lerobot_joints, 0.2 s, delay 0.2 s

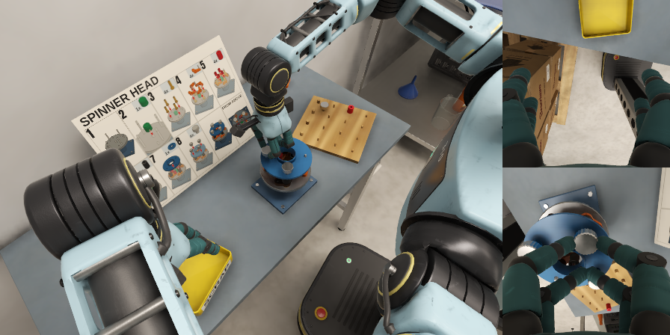R joints 108 9 -105 89 110 -84 101, 424 20 163, -4 -8 -100, 91 -41 0, 18, tips 19 -17 130, 19 17 130, -19 6 126, -19 -5 126. L joints 15 112 8 113 -61 102 -65, 351 390 316, 0 0 -100, 0 -100 0, 112, tips 19 66 131, 19 -66 131, -19 -66 131, -19 66 131. Torso joints 664. Base. Camera 184 406 739, 36 -44 -82, -82 -57 -5
{"right_j1.pos": 108.4, "right_j2.pos": 8.8, "right_j3.pos": -104.6, "right_j4.pos": 89.3, "right_j5.pos": 109.5, "right_j6.pos": -83.7, "right_j7.pos": 100.8, "right_grip.pos": 16, "right_thumb_x.pos": 18.8, "right_thumb_y.pos": -17.4, "right_thumb_z.pos": 130.1, "right_index_x.pos": 18.6, "right_index_y.pos": 17.1, "right_index_z.pos": 130.2, "right_middle_x.pos": -18.6, "right_middle_y.pos": 6.0, "right_middle_z.pos": 126.4, "right_ring_x.pos": -18.6, "right_ring_y.pos": -5.0, "right_ring_z.pos": 126.3, "left_j1.pos": 14.6, "left_j2.pos": 112.0, "left_j3.pos": 7.9, "left_j4.pos": 113.0, "left_j5.pos": -60.7, "left_j6.pos": 101.7, "left_j7.pos": -65.3, "left_grip.pos": 100, "left_thumb_x.pos": 18.6, "left_thumb_y.pos": 66.1, "left_thumb_z.pos": 131.1, "left_index_x.pos": 18.6, "left_index_y.pos": -66.1, "left_index_z.pos": 131.0, "left_middle_x.pos": -18.6, "left_middle_y.pos": -66.1, "left_middle_z.pos": 131.0, "left_ring_x.pos": -18.6, "left_ring_y.pos": 66.1, "left_ring_z.pos": 131.0, "t1.pos": 664.1, "forward.pos": 0.0, "left.pos": 0.0, "turn_left.pos": 0.0}

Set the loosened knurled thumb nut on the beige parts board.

{"right_j1.pos": 105.3, "right_j2.pos": 9.3, "right_j3.pos": -101.2, "right_j4.pos": 89.1, "right_j5.pos": 101.5, "right_j6.pos": -84.7, "right_j7.pos": 35.2, "right_grip.pos": 3, "right_thumb_x.pos": 18.8, "right_thumb_y.pos": -1.1, "right_thumb_z.pos": 123.3, "right_index_x.pos": 18.6, "right_index_y.pos": -5.9, "right_index_z.pos": 119.0, "right_middle_x.pos": -18.6, "right_middle_y.pos": -6.3, "right_middle_z.pos": 120.5, "right_ring_x.pos": -18.6, "right_ring_y.pos": 7.5, "right_ring_z.pos": 119.8, "left_j1.pos": 14.7, "left_j2.pos": 111.9, "left_j3.pos": 7.9, "left_j4.pos": 113.0, "left_j5.pos": -60.8, "left_j6.pos": 101.7, "left_j7.pos": -65.3, "left_grip.pos": 100, "left_thumb_x.pos": 18.6, "left_thumb_y.pos": 66.1, "left_thumb_z.pos": 131.1, "left_index_x.pos": 18.6, "left_index_y.pos": -66.1, "left_index_z.pos": 131.0, "left_middle_x.pos": -18.6, "left_middle_y.pos": -66.1, "left_middle_z.pos": 131.0, "left_ring_x.pos": -18.6, "left_ring_y.pos": 66.1, "left_ring_z.pos": 131.0, "t1.pos": 664.6, "forward.pos": 0.0, "left.pos": 0.0, "turn_left.pos": 0.0}
